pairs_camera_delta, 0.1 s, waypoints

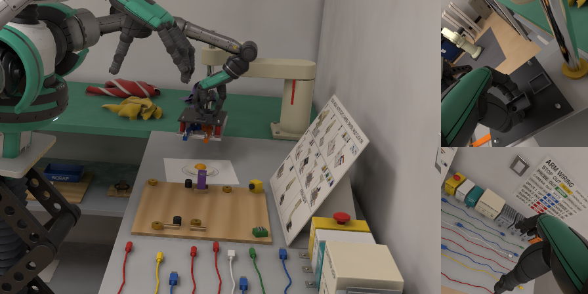R -114 -124 1195, -7 95 31, 100 9 -4, 96, tips 15 -12 123, 21 106 124, 4 106 125, -13 107 122, -28 104 102. L -33 -108 2211, -8 95 30, 99 11 -9, 23, tips 14 -28 124, 23 -66 125, 6 -66 125, -10 -43 56, -22 -42 51. Base. Camera 713, 8 -95 -31

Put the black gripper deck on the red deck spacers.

R: position x=+0 y=+0 z=+0 rotation rx=+0.0 ry=-0.1 rz=+0.2 thumb thumb_x=+0 thumb_y=+0 thumb_z=+0 index index_x=+0 index_y=+0 index_z=+0 middle middle_x=+0 middle_y=+0 middle_z=+0 ring ring_x=+0 ring_y=+0 ring_z=+0 little little_x=+0 little_y=+0 little_z=+0 | L: position x=+0 y=+3 z=+1 rotation rx=+0.6 ry=-0.6 rz=-0.1 grip=-14 thumb thumb_x=+2 thumb_y=-31 thumb_z=-13 index index_x=-1 index_y=+16 index_z=-5 middle middle_x=+0 middle_y=+16 middle_z=-7 ring ring_x=+0 ring_y=+1 ring_z=+0 little little_x=+0 little_y=+0 little_z=+0 | base forward=+0 left=+0 turn_left=+0.0
